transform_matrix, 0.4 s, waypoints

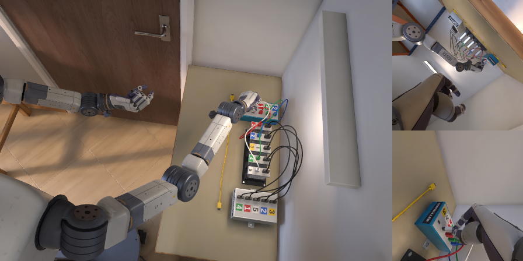R 720 -588 892, 14 -65 -75, 99 13 7, 0, tips 16 43 124, 17 52 125, 6 45 62, -10 43 56, -22 42 51. L 607 -165 1014, 85 -52 12, 52 85 -4, 10, tips 15 -29 124, 15 -65 125, 7 -43 74, -10 -40 66, -21 -40 59. Base. Camera 68 -459 2000, 40 7 -91, 26 -96 4
right matrix: -0.052 0.988 0.143 0.720 0.747 0.133 -0.651 -0.588 -0.663 0.073 -0.745 0.892; gripper: 0.000; thumb: 0.016 0.043 0.124; index: 0.017 0.052 0.125; middle: 0.006 0.045 0.062; ring: -0.010 0.043 0.056; little: -0.022 0.042 0.051
left matrix: 0.082 0.524 0.848 0.607 -0.093 0.851 -0.517 -0.165 -0.992 -0.037 0.118 1.014; gripper: 0.010; thumb: 0.015 -0.029 0.124; index: 0.015 -0.065 0.125; middle: 0.007 -0.043 0.074; ring: -0.010 -0.040 0.066; little: -0.021 -0.040 0.059
base: 0.000 0.000 0.000

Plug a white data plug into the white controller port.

right matrix: -0.052 0.988 0.143 0.720 0.747 0.134 -0.651 -0.588 -0.663 0.073 -0.745 0.888; thumb: 0.016 0.053 0.121; index: 0.018 0.042 0.122; ring: -0.011 0.042 0.056; little: -0.021 0.041 0.052
left matrix: 0.081 0.524 0.848 0.607 -0.093 0.851 -0.517 -0.164 -0.992 -0.036 0.118 1.014; index: 0.015 -0.066 0.125; ring: -0.010 -0.040 0.065
